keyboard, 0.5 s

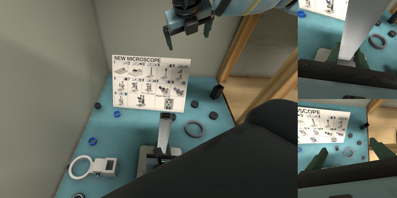R 131 203 464, 27 85 44, 94 -34 7, 110. L 52 537 240, 7 47 88, 100 0 -7, 36. Base. Head -26 47. Camera 647, 0 73 68, 100 0 0

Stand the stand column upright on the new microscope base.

L> f18 w1 x10
